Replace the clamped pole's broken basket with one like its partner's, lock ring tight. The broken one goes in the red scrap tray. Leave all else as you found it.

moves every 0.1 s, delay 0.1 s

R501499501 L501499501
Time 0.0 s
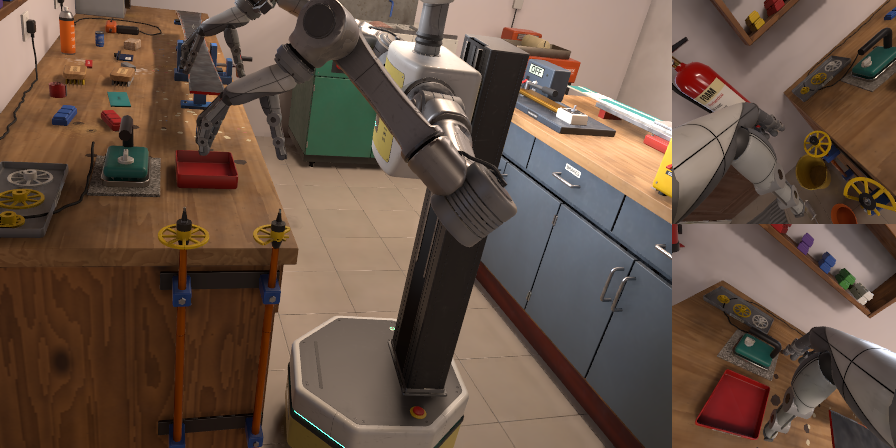C527 R444584593500600500401500489104t509490633i525612635m507613635r489613631e461542682 L477587481500600500599500511104t509510633i525388635m506387635r489387631e569588458

B500500503
B500499512
B500498524
B500497536
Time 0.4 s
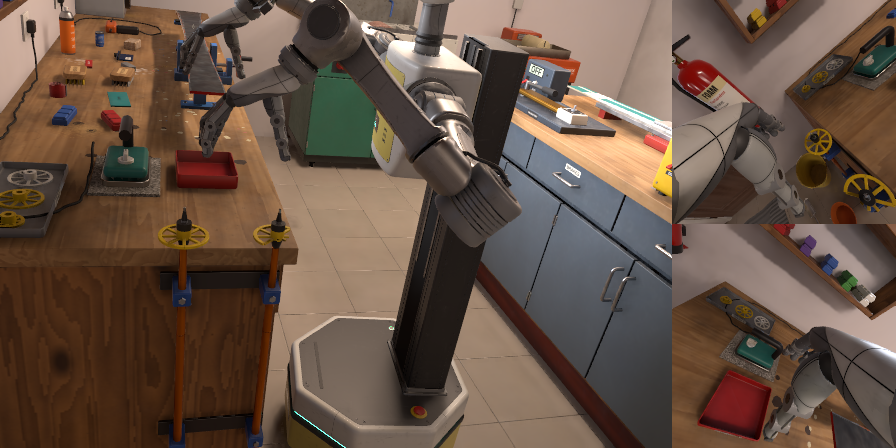C527 R445584590500600500401500487104t509490633i525612635m507613635r489613631e460542681 L480587479500600500599500513104t509510633i525388635m506387635r489387631e571588458

R502499501 B499497547
B499496557
B499495566
B500494573
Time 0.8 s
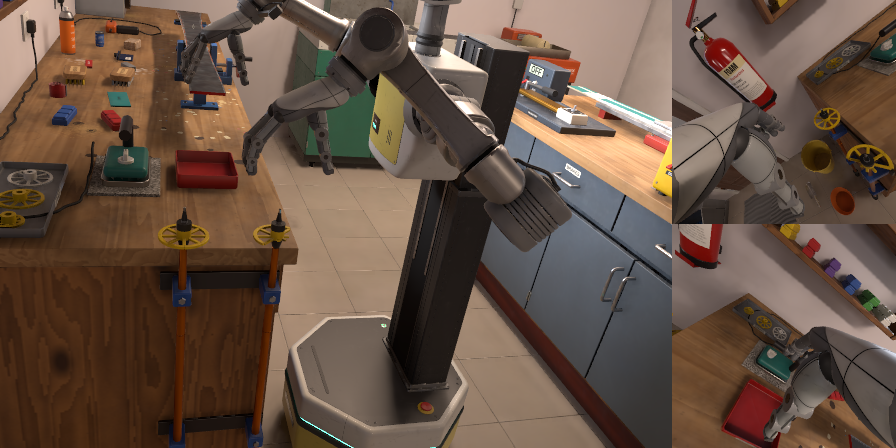C527 R451584570500600500404500471104t509490633i525612635m507613635r489613631e451542661 L504587466500600500596500529104t509510633i525388635m506387635r489387631e599588461

B500494578
B500494581
B499494582
B499495581
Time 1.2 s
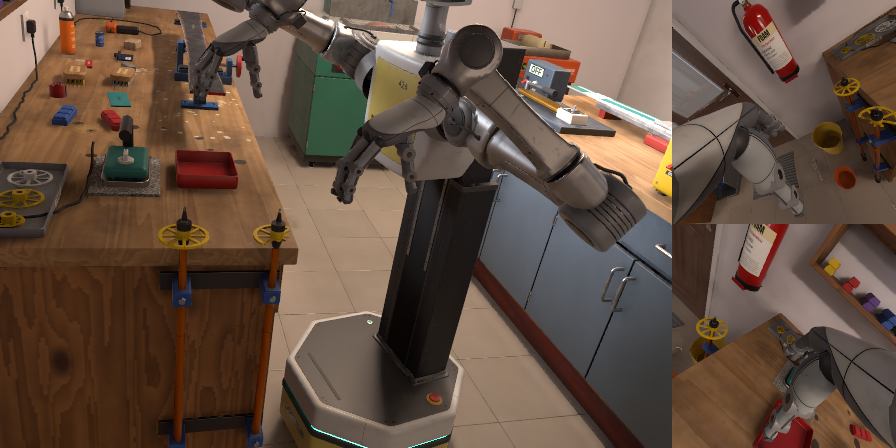C527 R464584545500600500413500450104t509490633i525612635m507613635r489613631e443542633 L539587456500600500586500550104t509510633i525388635m506387635r489387631e633588472

B499495579
B499495574
B499495569
B500495560
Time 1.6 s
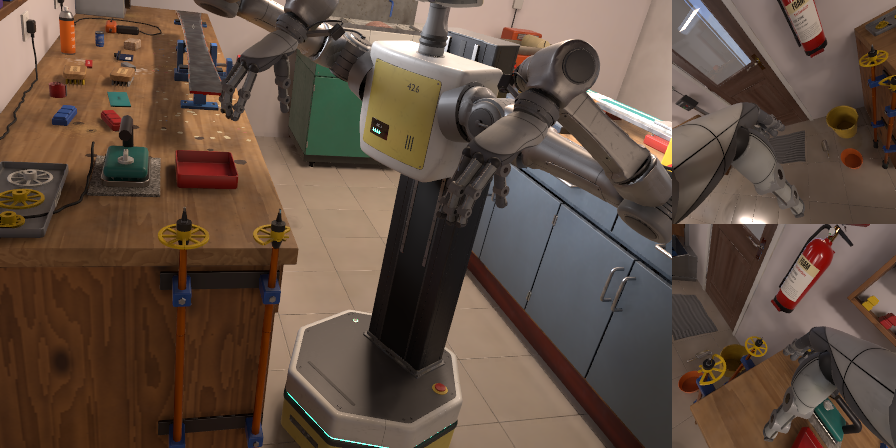C527 R480584526499600500425500434104t509490633i525612635m507613635r489613631e443542612 L571587453500600500575500566104t509510633i525388635m506387635r489387631e656589485

B500496551
B500497539
B500498527
B500499515
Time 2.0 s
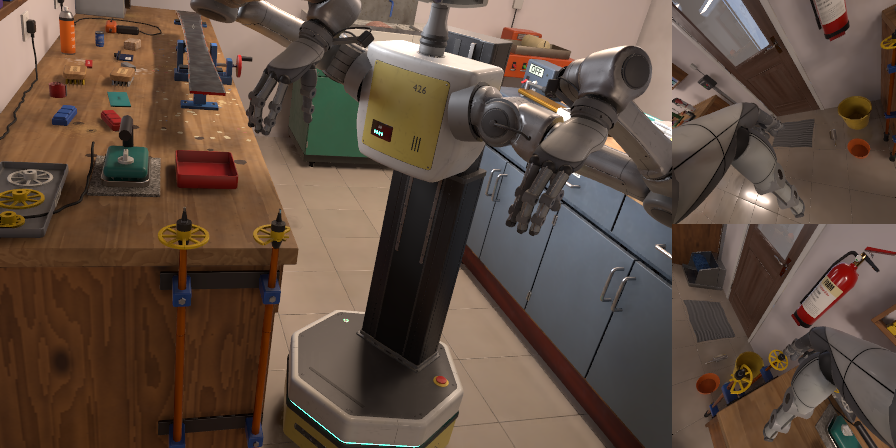C527 R493584515499600500434500425104t509490633i525612635m507613635r489613631e444542593 L593587455500600500566500575104t509510633i525388635m506387635r489387631e675588500

hold
hold
hold
R497500507500501500500t500503501i500497501m500497500r500497500
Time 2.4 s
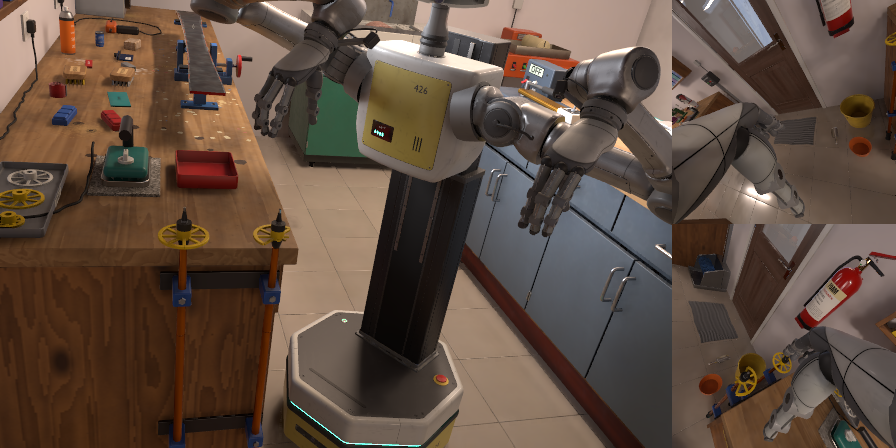C527 R495584514500600500436500424104t509490633i525612635m507613635r489613631e445542590 L596587455500600500564500577104t509510633i525388635m506387635r489387631e678588503

R493502514500503500500t501507501i500493501m500493500r500493500
R487504526500505499500t501509500i500490500m500490500r500490500
R481506537500507499500t502510500i500490499m500489500r500490500
R476508546500509500500t502509500i500491499m500490500r500490500e482496536
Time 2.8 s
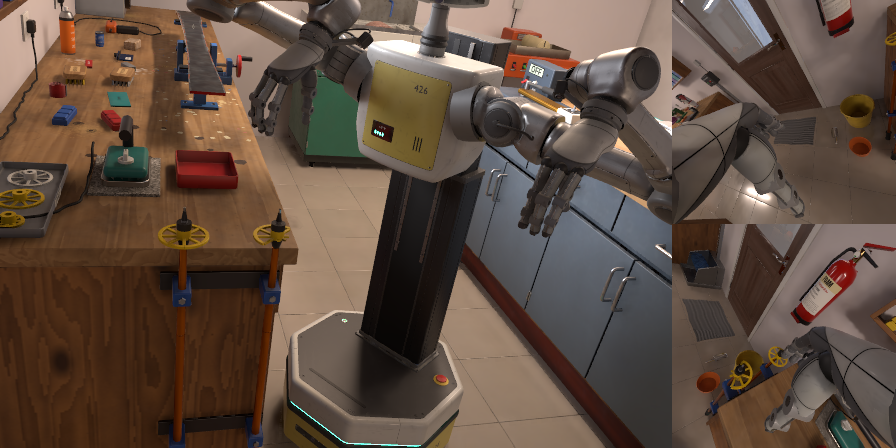C527 R490586523500600500431500428085t510500634i525601635m506602635r489602631e440543597 L596587455500600500564500577104t509510633i525388635m506387635r489387631e678588503

R474509550500510501500t502510500i500491500m500490500r500490500e484490543
R474510551500510500500t501504500i500494500m500495500r500495500e485493545
R474510551501510500500t501503500i500496500m500495500r500495500
R473510551501511500500t500502500m500499500
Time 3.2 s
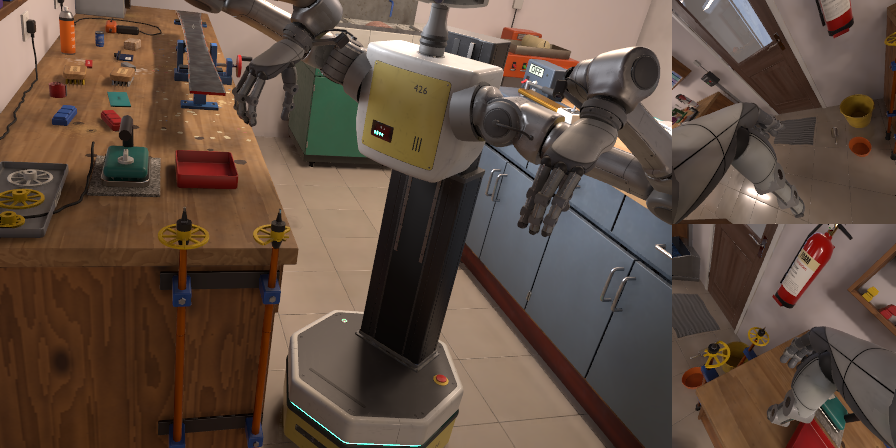C527 R480590540500600499423499437069t512508634i525592635m506593635r489594631e435541611 L596587455500600500564500577104t509510633i525388635m506387635r489387631e678589503

R472510551501511500500t501515499i500492500m500496499r500498500
R473510552501510500500t500501500i500499500m500499500
R473510552501510500500t500499500
R473509552501511500500t499495500
